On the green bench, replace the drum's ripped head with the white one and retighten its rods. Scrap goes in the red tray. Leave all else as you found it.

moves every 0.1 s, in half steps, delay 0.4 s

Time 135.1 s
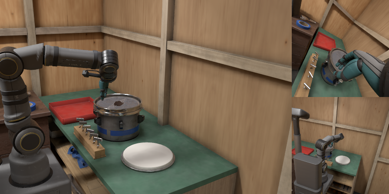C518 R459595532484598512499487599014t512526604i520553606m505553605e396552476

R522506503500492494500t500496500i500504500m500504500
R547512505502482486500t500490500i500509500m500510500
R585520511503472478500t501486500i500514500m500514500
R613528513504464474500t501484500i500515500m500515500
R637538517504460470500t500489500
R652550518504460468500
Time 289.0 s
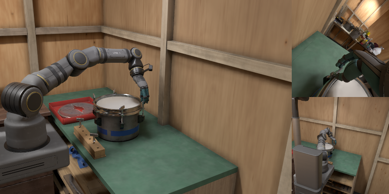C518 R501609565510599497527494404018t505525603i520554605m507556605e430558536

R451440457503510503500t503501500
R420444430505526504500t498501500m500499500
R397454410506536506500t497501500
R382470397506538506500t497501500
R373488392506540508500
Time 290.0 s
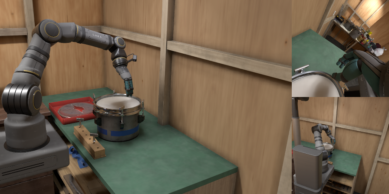C518 R479595546507600502523501403025t513520605i520558605m505558605e407527520

R423598439502530507500
R448586460503522505500
R469570478501514503500
R486544491
R495522496
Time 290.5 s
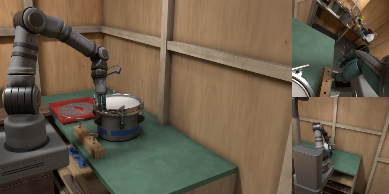C518 R456609528504600504499505400024t513521605i520558605m505558605e403520507

hold
hold
hold
R499518502t500503500i500497500m500498500
R499538504i500499500m500499500
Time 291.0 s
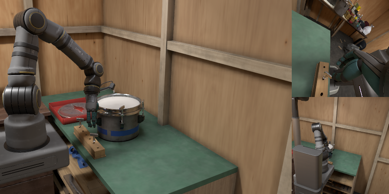C518 R451620525503600505491505401024t513521605i520558605m505558605e403522510

R498554506t500507498i500497499m500497499
R498558506502500501500t500503500i500497500m500497500
R498550506t500503500i500499500m500499500
R499542504t500499501m500499501
R499526502t500501500i500499500m500499500
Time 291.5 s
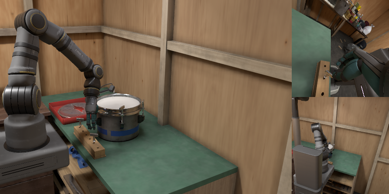C518 R450625525503600505491505401019t513524604i520556605m505556605e403524514

Rt500505498i500497499m500497499
Rt500501500i500501500m500499500
Rt500501500i500499500m500498500
Rt500501501i500498501m500496501
Rt500503500
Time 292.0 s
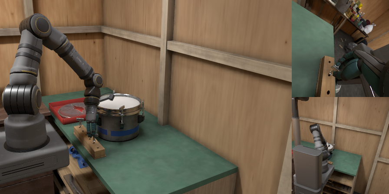C518 R450632526503600505491506401013t513527604i520553605m505553605e403527520

Rt500504500i500496500m500495500
Rt500504500i500494500m500494500
Rm500494500
Rt500499500i500494500m500499500
Rt500504498i500499499m500499498
Rt501509497i499498498m500497497
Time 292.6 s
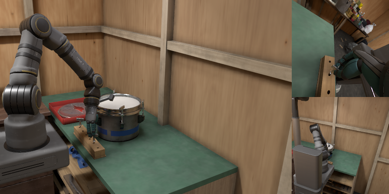C518 R450632526503600506491506401005t513531604i520550605m505548606e403527520

Rt501513496i499498498m500495497
Ri499496499
Rt501510497
Ri499495498
hold
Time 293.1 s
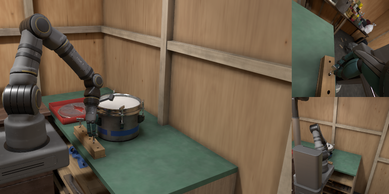C518 R450632526503600506491506401002t513531604i520547605m505546605e403527520

hold
R503482497
R504464495
R504442493
R504428493500498500500
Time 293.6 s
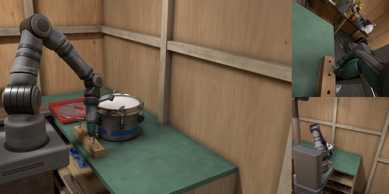C518 R450632526503600506491506401002t513532604i520547605m506546605e403527520

R504412508498494499500
R502398528494486498500
R499384554493480496500
R497374575491474495500
R495374593490470493500
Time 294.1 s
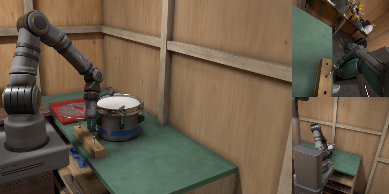C518 R450623525503600506492506401002t513532604i520547605m506546605e403522511

R492382604490468493500
R491414606488468492500
R490450598490468493500e475526559
R492492569491476495500
R496518539
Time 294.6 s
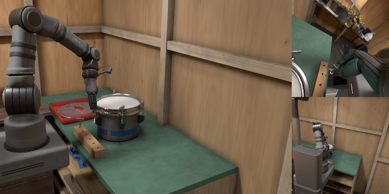C518 R450600537506600502507501400002t513532604i520547605m506546605e400520506

R500524513
hold
hold
hold
hold
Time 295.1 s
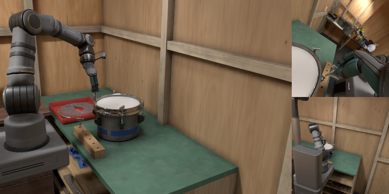C518 R448594552510599497524494403002t513532604i520547605m506546605e397524515

R503508499502500501500
R503516499501500503500
R503522499
R503522499501500503500
hold
hold
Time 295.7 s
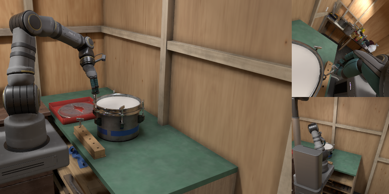C518 R448596553510599497524495403002t513532604i520547605m506546605e397524516

R501502498
hold
hold
hold
R503516499
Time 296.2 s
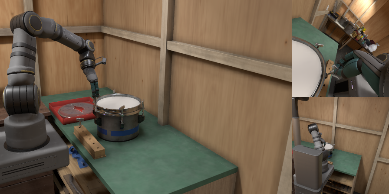C518 R448599552508600498524496403002t513532604i520547605m506546605e397525517

R503532499
R501544498
R501544498
R501534498
R503524499
hold
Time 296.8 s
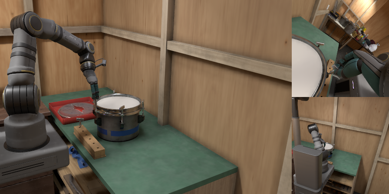C518 R448603553508600498524496403002t513532604i520547605m506546605e397526518

R503506499
hold
hold
Rt501508497i499497499m499496499
Rt500503499i500499500m500499500
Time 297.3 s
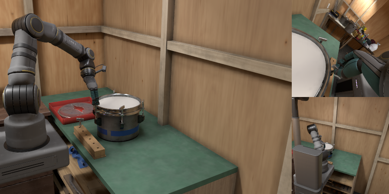C518 R448608552508600498524496403002t513532604i520547605m505546605e397527520

Rt500499500i500501500m500501500
Rt500499500i500501500
Rt500498500i500502500m500502500
Rt500498500i500503500m500503500
Rt500494500i500506500m500507500
Rt500489500i500511500m500512500
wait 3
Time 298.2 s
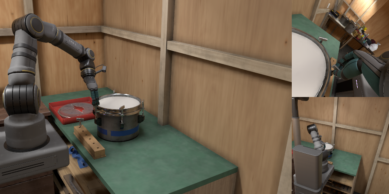C518 R448608552508600498524496403010t513528604i520551605m506550605e397527520

Rm500501500
R505498497
R523496488499494497500
R542492476499490497500
R543492457499486497500
R526494445500486500500
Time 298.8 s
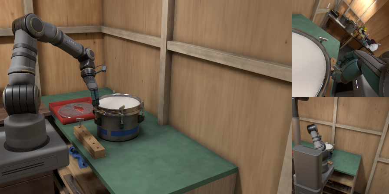C518 R448608552508600498524496403029t513518604i520560605m506560605e397527520

R494498446500484500500
R467500460500484500500
R452500491500484500500t499503500
R453500523500484500500
R476502547500484500500t497500500
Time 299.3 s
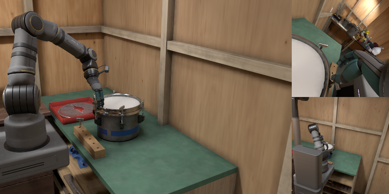C518 R453607545509600498532495405032t514516605i520560605m506560605e398524515

R505502556500484500500
R537502541500484500500
R557500518500484500500t500497500
R556500482500484500500t501497500
R541500457500484500500
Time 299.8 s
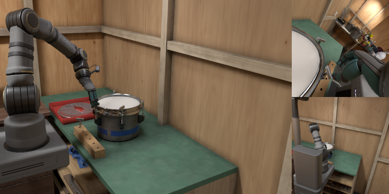C518 R447607549510599499542495409027t512521604i520560605m506560605e396523512

R510500444500486500500t503501500
R478500451500484500500t502503500
R454500479500484500500
R447500508500484500500t499503500
R464500539500484500500t498501500
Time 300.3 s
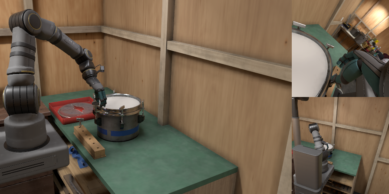C518 R455607547510600500552495415033t513515605i520560605m506560605e398522511

R490502556500484500500t498500500
R526500550500484500500t498498500
R553500532500484500500
R559500498500484500500t500497500
R552500469500486500500t502498500
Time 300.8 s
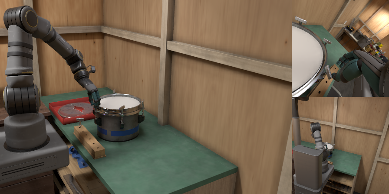C518 R447607548510599501561495421027t513520604i520560605m506560605e397520507

R521500448500486500500
R490500446500484500500t502503500
R460500466500484500500t501504500
R447500494500484500500t498504500
R457502528500484500500
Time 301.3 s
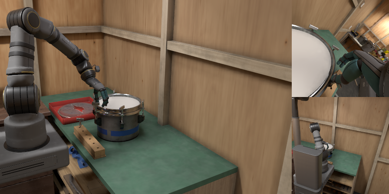C518 R456608549510600502569495427033t513514604i520560605m506560605e398520508

R477502551500484500500
R512502554500484500500t498498500
R540500545500484500500e488514538
R557500512500484500500t500497501
R558498483500484500500t502498501
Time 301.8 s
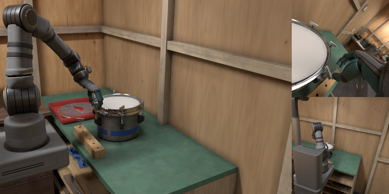C518 R449608548510599503576495435027t513521604i520560605m506560605e398518501

R534498454500484500500t503500500
R505500445500484500500
R472502457500484500500t501504499
R452502480500484500500
R451502516500484500500t498501500
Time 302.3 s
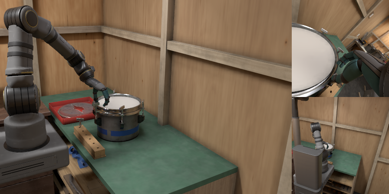C518 R457608551509600504583495444033t513515605i520560605m506560605e398519504

R465500543500484500500t497499500
R497500556500486500500
R527500553500484500500t499497500
R550500527500486500500
R558500496502484501500t502498501
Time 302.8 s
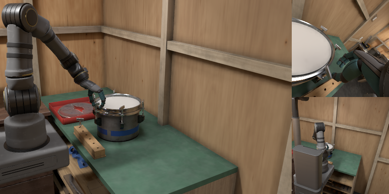C518 R450608548509599505588495454027t513521604i520560605m506560605e400517496

R542500467502484501500
R517500453502484501500t502502500
R500500460t501504500
R496500473t498505499
hold
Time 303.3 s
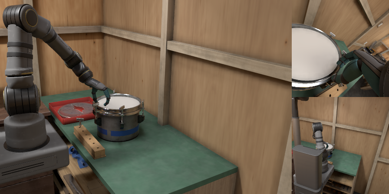C518 R457608553508599506593495463034t513514605i520560605m506560605e400517499

Rt496501500
Rt496499500
hold
R503492499t499501500i500499500m500498500
R504476501t500510498i499495499m500494498
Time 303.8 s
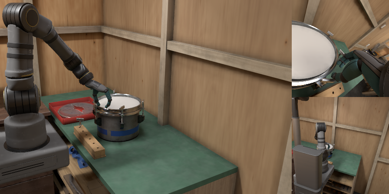C518 R456608548508599507594495468027t514520604i520560605m506560605e403516492

R496468507500506500500t502519494i499490498m499490497
R480470517500514500500t502523492i499488497m499489496
R464484526500522500500t499491502i501503501m500503502
R454498533498524499500i501507502
R459512531498520499500
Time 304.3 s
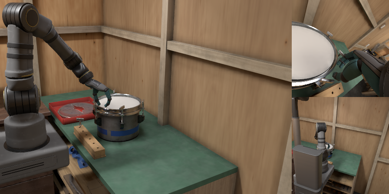C518 R457606548508599507594495467013t513530602i519555604m505555604e403516491

R475524519
R489528509499506502500t500501500m500499500
R497526501t501512498i499495499m500494498
R501518498502510501500t500503500i500498500m500497500
R503510499502524501500t501506499i500497500m500497499
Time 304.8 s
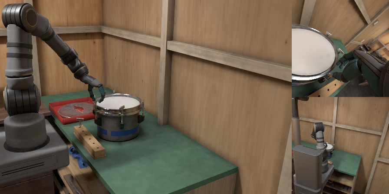C518 R449605553509599505589494455023t512522604i520558605m505557606e399517498

R504504499500538500500t502515495i499492498m500492497e480516542
R504500499500548500500t502518493i499491497m499490496
R504500499500550500500t501511496i499496499m499494498
R505498497500552500500t501507498
R505498497500552500500t501505499m500496499
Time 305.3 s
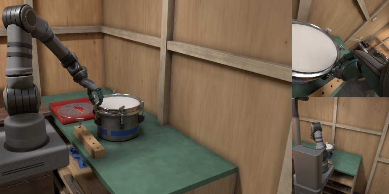C518 R449609553509599505584495446010t513530603i520553605m505553604e397519504

R505498497500552500500t501504499i501502501m500497499
R503500497500552500500t502502500i501503501m500498500
R503500497500552500500t502501500i501503501
R503500497499552502500t503500500i500503501m500498500
R503500497499552502500m500498499
